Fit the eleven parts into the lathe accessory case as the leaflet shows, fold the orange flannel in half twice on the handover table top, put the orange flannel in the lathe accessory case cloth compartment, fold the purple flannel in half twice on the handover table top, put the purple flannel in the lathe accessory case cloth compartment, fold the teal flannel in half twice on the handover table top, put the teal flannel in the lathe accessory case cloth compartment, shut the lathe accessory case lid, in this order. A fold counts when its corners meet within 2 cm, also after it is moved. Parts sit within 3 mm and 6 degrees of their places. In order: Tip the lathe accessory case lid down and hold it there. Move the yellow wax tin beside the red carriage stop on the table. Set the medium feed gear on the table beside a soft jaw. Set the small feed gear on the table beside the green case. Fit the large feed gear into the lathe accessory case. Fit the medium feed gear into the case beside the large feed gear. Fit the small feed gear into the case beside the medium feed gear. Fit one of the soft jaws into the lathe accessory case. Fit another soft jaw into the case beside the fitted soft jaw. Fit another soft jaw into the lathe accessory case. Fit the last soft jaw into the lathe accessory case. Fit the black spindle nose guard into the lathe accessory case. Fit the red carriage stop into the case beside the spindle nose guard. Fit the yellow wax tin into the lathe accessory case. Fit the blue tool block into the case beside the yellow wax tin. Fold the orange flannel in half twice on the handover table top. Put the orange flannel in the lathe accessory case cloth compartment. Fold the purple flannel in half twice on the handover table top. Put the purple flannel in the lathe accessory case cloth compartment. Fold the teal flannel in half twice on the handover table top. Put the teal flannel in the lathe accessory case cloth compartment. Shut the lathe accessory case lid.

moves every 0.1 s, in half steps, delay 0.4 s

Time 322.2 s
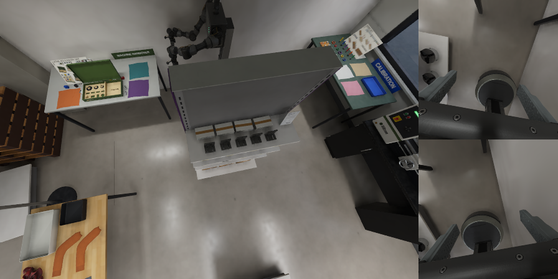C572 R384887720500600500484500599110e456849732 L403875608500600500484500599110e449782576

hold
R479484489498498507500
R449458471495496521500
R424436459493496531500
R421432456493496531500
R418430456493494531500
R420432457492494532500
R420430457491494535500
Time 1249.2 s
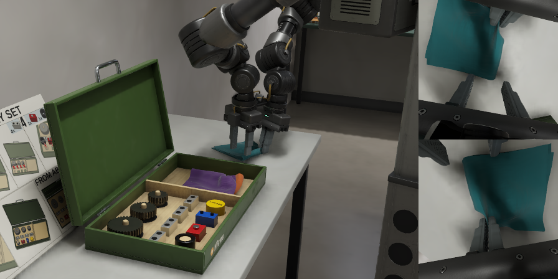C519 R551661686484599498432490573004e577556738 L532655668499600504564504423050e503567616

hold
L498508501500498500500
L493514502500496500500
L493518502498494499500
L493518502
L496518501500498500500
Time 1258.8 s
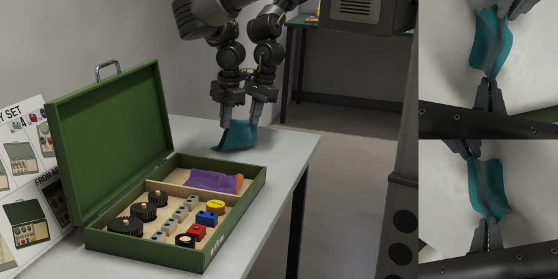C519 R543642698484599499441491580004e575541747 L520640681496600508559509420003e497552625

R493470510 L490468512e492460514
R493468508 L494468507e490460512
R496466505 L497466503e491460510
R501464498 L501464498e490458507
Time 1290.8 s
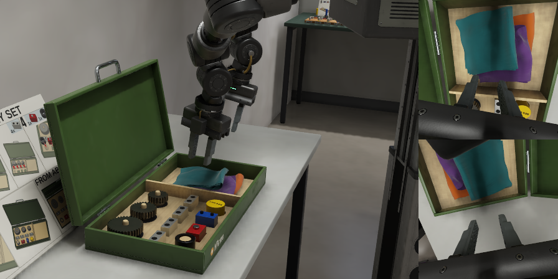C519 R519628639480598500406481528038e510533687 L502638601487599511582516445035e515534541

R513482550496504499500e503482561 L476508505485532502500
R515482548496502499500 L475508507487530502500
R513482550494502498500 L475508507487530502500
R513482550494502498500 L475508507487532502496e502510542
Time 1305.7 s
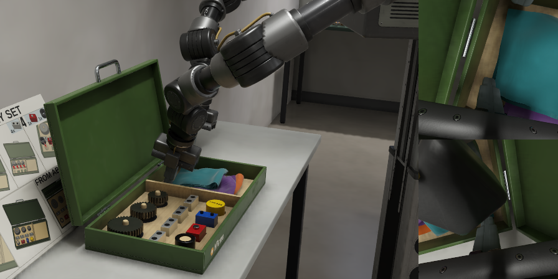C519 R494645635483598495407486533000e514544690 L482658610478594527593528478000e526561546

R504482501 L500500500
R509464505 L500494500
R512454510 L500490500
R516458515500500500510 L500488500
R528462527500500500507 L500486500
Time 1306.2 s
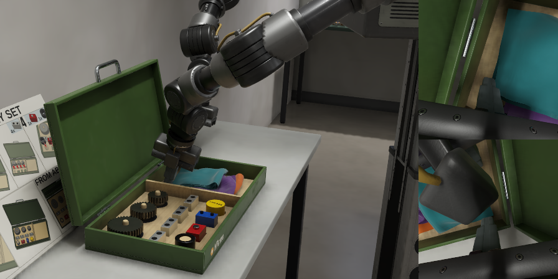C519 R494643635483598495407486533000e513542690 L482658610478594527593528478000e526561546

R537468538500500500509 L502484501498500499500
R546472549 L501486504494502500500
R551472555498500499505e502478557 L498488506489502501500
R555474556 L498490508487504502500
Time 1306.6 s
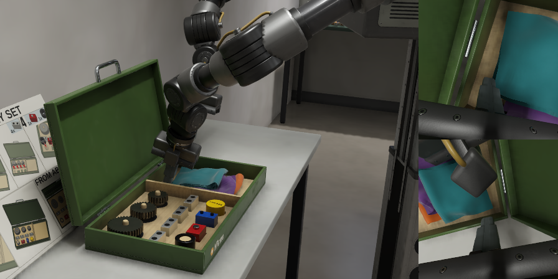C519 R497634637483598494407486533000e511537694 L482656610479594527593528478000e526560545

R555474556498500499504 L499490504485504502500
R555474554 L500490506485504502500
R553472555500500500505 L499490504485502502500
R553474553 L500492506485502502500
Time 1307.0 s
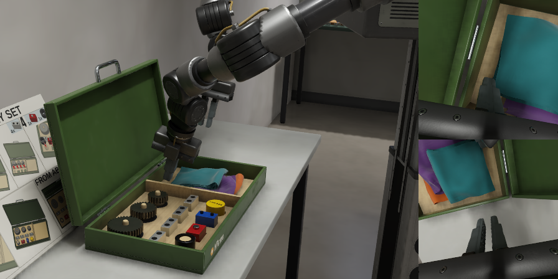C519 R506628647483598494407486533012e511533704 L482654610478595522593527475000e525558547

R549476552500500500500 L499492504487502502500
R534484533 L501494504491502502500
R513494514
L500500500
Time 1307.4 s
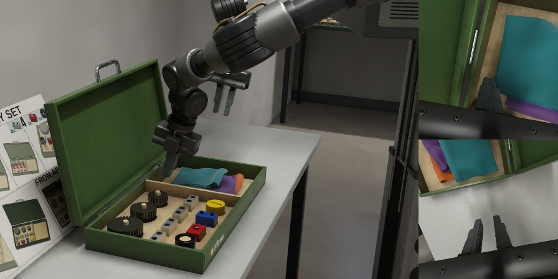C519 R517623658482598493407486533021e513530716 L482652611478597513592525470000e523556552

hold
hold
hold
L503464490504502501510e491476466
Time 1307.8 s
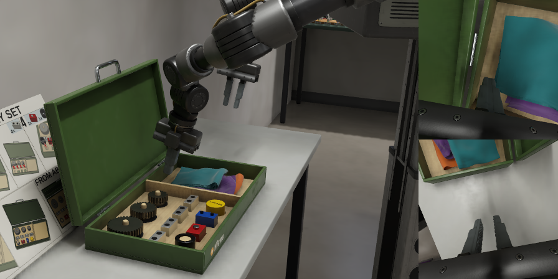C519 R523620665482598492407486533021e515528722 L482651612477597508592524468000e522555557

L504430478509504505508e487460431
L503410468511502505500
R501500496 L506412466511502505500
L505412468511502505504
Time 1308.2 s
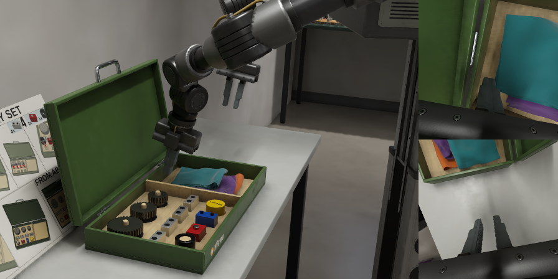C519 R523620664483598493407486533021e515528722 L482651612477597508592524468000e522555557

L504412472511504505507
L502414473510504503500
L497414474510502503510
L486416475511502505500e503450447
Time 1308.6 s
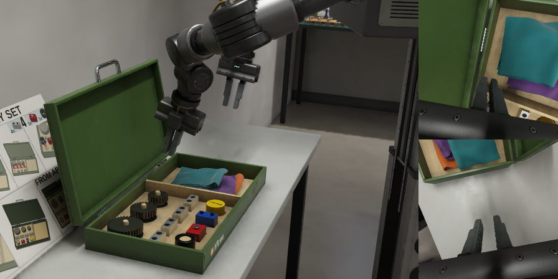C519 R523620664483598493407486533021e515528722 L483633606473595516590531468006e520547542

L480420477511502505500
L468422480510504503500
L461424482508504502504
L452426486508504502500
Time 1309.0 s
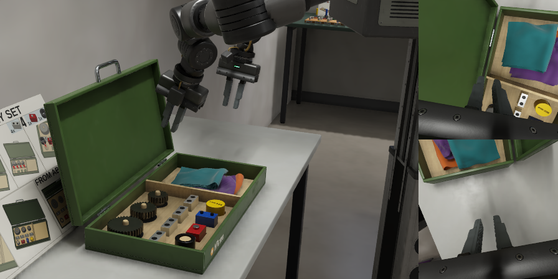C519 R523620664483598493407486533021e515528722 L483615601471593523588536469016e520538528

L448426487507502504503
L442426485507502504500
L444428486507504504500
L443428487510504503500
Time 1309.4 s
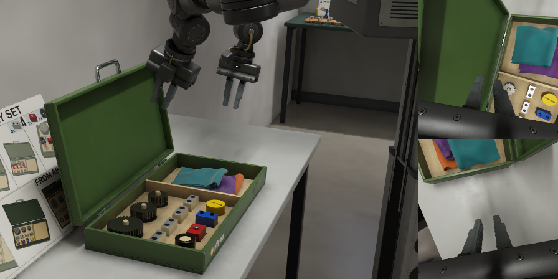C519 R523620664483598493407486533021e515528722 L476599596468590530586540469020e521528521

L443428487510502503505
L445430490509502505500
L448440491507502504500
L456464500505502504500
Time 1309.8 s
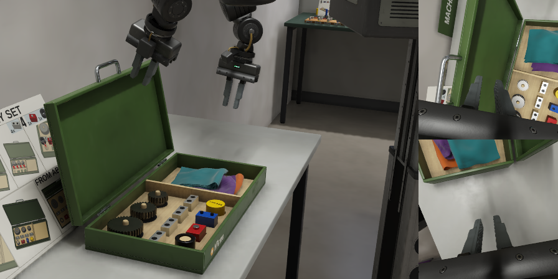C519 R523620664483598493407486533021e515528722 L465584594467588535584544469023e521520518

L465492506
L475520514
L480532517500500500500
L490526514
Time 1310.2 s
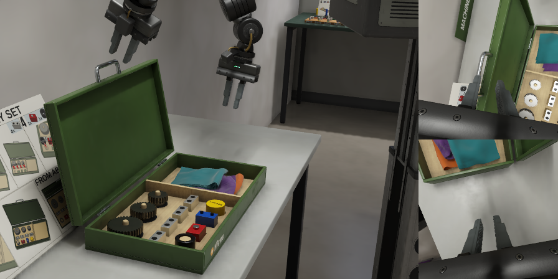C519 R523620664483598493407486533021e515528722 L454571591466585541583548471028e520514519

hold
hold
hold
hold
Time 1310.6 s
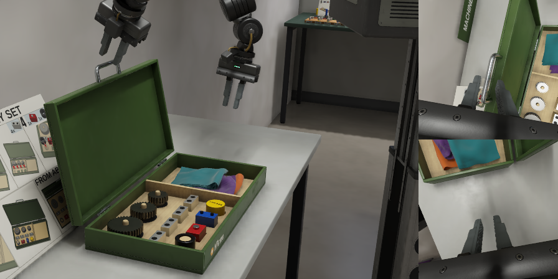C519 R523620664483598493407486533021e515528722 L449575594466584541583548471028e518514523

L496510505e496498507
L492518512500500500495
L489524516
L490524514500500500490
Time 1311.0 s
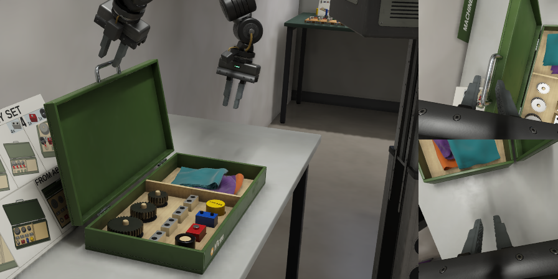C519 R523620664482598493407486533021e515528722 L449575594465584541583548471028e517515524

L493520508
L494514507
hold
hold
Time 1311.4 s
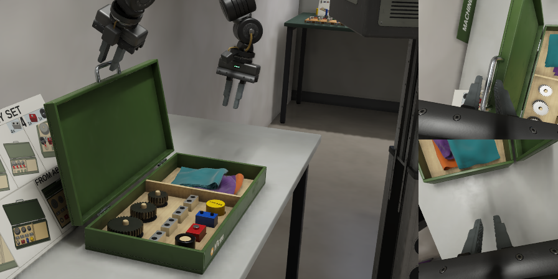C519 R523620664483598493407486533021e515528722 L447579597465584541583548471016e517516526

L500500500
hold
hold
hold
